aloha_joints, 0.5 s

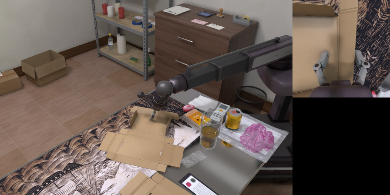R joints -32 183 169 -21 -86 -136, 804 382 18, 25 -27 -93, -24 -95 21, 55. Torso joints 447. Camera 838 1414 844, 0 -82 -58, -100 0 0
[-0.552, 0.183, 0.169, -0.370, -1.505, -2.367, 0.79, 0.447]

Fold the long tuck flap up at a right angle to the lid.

[-0.551, 0.184, 0.170, -0.370, -1.514, -2.371, 0.95, 0.446]
